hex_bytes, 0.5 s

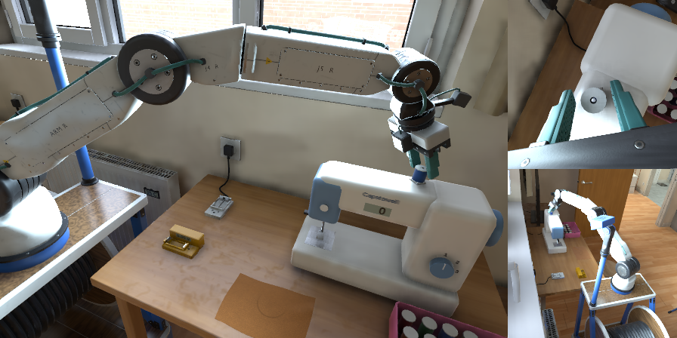R 380 293 554, 47 87 11, 24 -1 -97, 42. Camera 611, 2 49 87, 100 -4 0

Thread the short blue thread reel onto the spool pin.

78080D3DE800800800009
